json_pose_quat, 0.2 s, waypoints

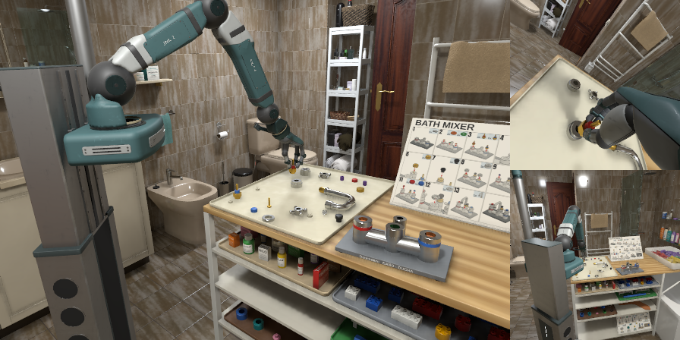R 576 276 974, 0 0 -100, 89 45 0, 13, tips 15 33 124, 24 58 125, 7 63 126. Base. Camera 357 -923 1359, 6 95 -31, 100 -8 -4
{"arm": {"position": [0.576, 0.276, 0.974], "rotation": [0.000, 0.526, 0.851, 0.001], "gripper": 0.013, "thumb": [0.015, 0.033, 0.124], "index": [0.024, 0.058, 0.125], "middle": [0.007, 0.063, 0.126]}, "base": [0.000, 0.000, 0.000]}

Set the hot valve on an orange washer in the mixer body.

{"arm": {"position": [0.590, 0.220, 0.988], "rotation": [0.000, 0.566, 0.824, 0.001], "gripper": 0.000, "thumb": [0.016, 0.044, 0.120], "index": [0.023, 0.055, 0.123], "middle": [0.006, 0.056, 0.122]}}
